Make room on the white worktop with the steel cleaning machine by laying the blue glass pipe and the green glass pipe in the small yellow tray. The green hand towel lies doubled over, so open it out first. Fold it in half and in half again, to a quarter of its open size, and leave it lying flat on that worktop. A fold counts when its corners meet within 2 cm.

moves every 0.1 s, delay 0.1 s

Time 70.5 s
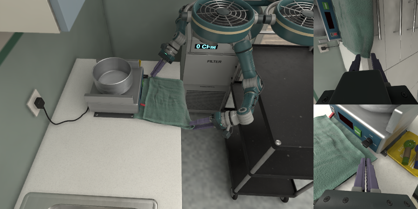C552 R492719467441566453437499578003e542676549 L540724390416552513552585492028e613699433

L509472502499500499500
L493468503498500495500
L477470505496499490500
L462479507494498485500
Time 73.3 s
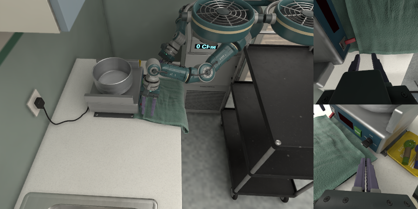C552 R492719467441565453437499578003e542676549 L488715400488595471598508484031e549672424

hold
L500500500502498501500
L500501500504495502497
L500501500510486504500
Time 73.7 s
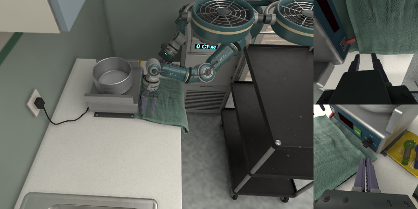C552 R492719467441566453437499578003e542676549 L488715400487595472598509485031e549672423

L499501500515478506500
L498501500520471508500
L498502499522468510500
L497501499523467510500
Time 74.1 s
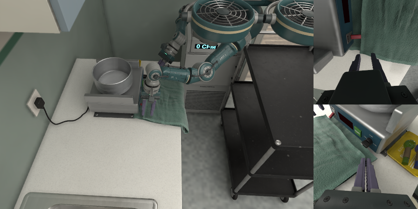C552 R492719467441565453437499578003e542676549 L487715400485598487598516514028e548670424

L497501498523467510500
L496500499522467510500
L497500498522467509500
L496500497521469509500
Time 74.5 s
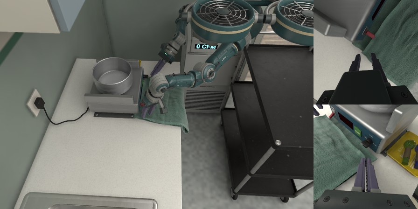C552 R492719467441566453437499578003e542676549 L486716400473596509577516561028e550670421

L496502497519472508500
L497507498513481506500
L498511500507490503500
L498514501503496501500
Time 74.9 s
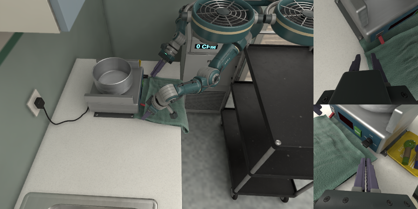C552 R492719467441566453437499578003e542676549 L485717398457588519548504588028e554674419

L498514501
L499510501
L499505500499500500490
L500502500
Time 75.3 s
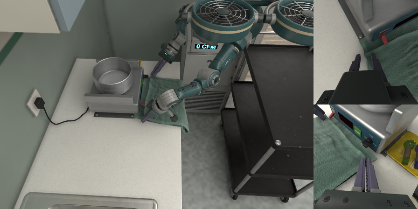C552 R492719467441566453437499578003e542676549 L484722399456587520544502590028e555676420

hold
hold
hold
hold
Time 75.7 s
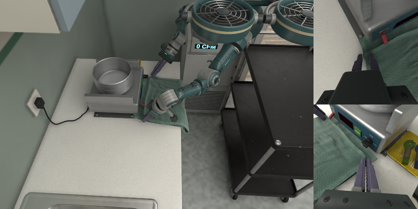C552 R492719467441565453437499578003e542676549 L484722399455587520544502590018e555677420

L500500500500500500491
hold
L500500501500500500495
L501500502
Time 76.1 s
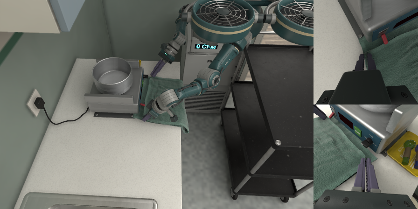C552 R492719467441565453437499578003e542676549 L484722399455587520544502590009e555677420

hold
L501500502
hold
hold
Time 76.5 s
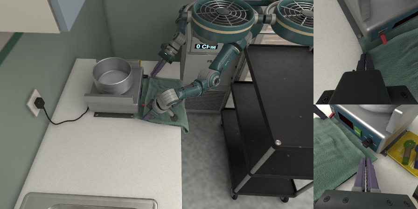C552 R492719467441565453437499578003e542676549 L484722399455587520544502590003e556678420

hold
R501499500500499500500 L501499500500500501500
R502497499500498500500 L503496500500500502500
R505492498499494500500 L508489500500499504500
R508486497499491501500 L512482499500498507500
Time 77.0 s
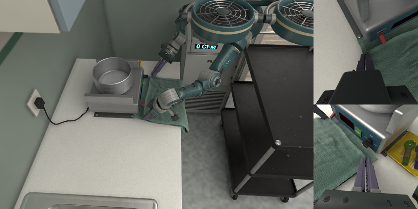C552 R493719467441565452436499577003e542676549 L485722400454587520544503590003e557679420

R511481497499487501500 L516475498500496510500
R514477495499485501500 L519470497500496511500
R517470494499482501500 L522464497498495513500
R521465494498481501500 L524459496496494514500
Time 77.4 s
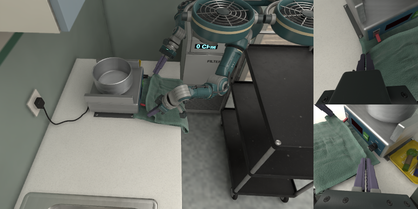C552 R496713466448564444427499568003e539673554 L490714399445582517540507591003e567685418

R523462495498480501500 L526455496496493515500
R524461495498479501500e493473513 L526454496496494515500e516513506
R524462494498480501500 L526456496498495513500e513508503
R523464495498482500500 L524459496500496511500e515500496
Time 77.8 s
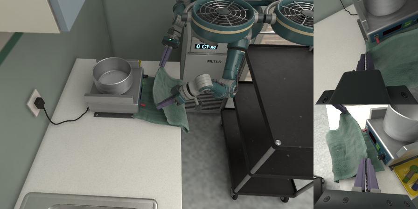C552 R506697463465562430410499544003e536664560 L501695397427568507528521594002e577691418

R522467495497484500500 L522461495501497510500e519493490
R520469496497485500500 L520463496502498509500e515491490
R514476497497489500500 L513472498503499507500e507493493
R505486499 L503485499503499504500
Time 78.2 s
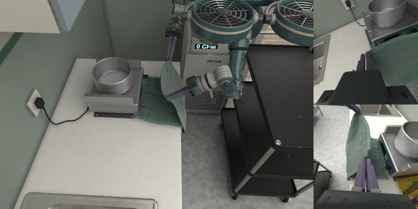C552 R513685462480559422403500524003e535657563 L510681396419558503521524595002e584690416

R493500501500502500500 L488501501
R483512502500507500500 L477515502500500498500
R478520503501511500500 L471524503500500497500
R476523503501513500500 L471527503499500496500
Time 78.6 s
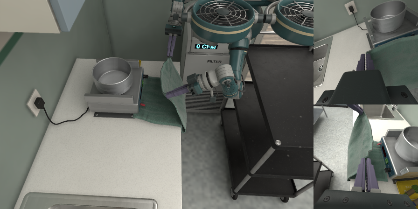C552 R514681461484558420402500520003e535656563 L509677396416554504519522596002e583689415

R476524504501515500500 L472530503500500495500
R476526505501515500500 L472531503500500494500
R478527505502515500500 L475532503501500494500
R479527504502515499500 L477532503502501494500
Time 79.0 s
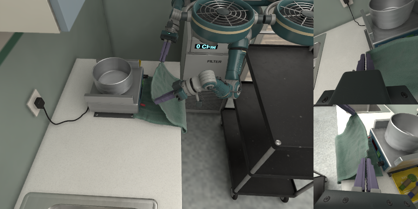C552 R504692463468559426408500540003e536661561 L496690397421561505521520596002e580689416

R481528504502514499500 L482533503504502494500
R484528504501513500500 L486532502505502495500
R488530504501512500500 L493533502505502494500
R492531503500510500500 L498534502505502494500
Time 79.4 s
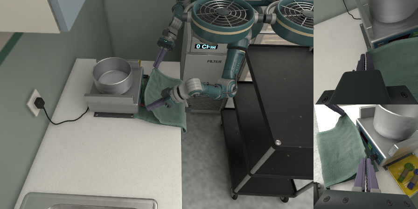C552 R496703465455561435417500556003e537667557 L488702398426566510525514596002e575689417

R495530503500509500500 L501532501504502494500
R497527502500508500500 L502529501504502495500
R497519501500505500500 L502519500502502496500
R498511501500503500500 L501511500
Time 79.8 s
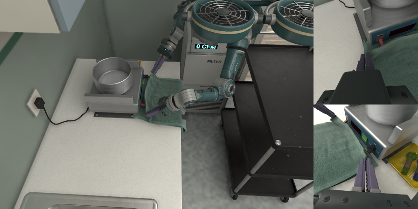C552 R493715466447561441425500567003e540675554 L488715399432571516528506596002e574689418

L500504500500500499500
hold
R500500500
hold
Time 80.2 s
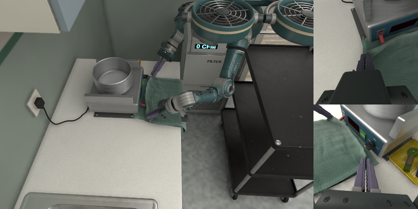C552 R493717466446561443427500569003e541676554 L488718399433573517529504596002e573689418

hold
hold
hold
hold
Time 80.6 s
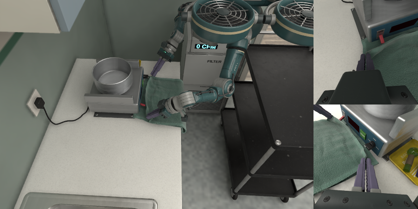C552 R493718466446561443427500568003e541676554 L488718399433573517529504596002e573689418

R499501500 L500501500501500500500
R498502500 L498502501
R497504501499502501500 L494504501502501499500
R494506503498503502500 L491506501503502499500
R492506504 L488505501503501499500
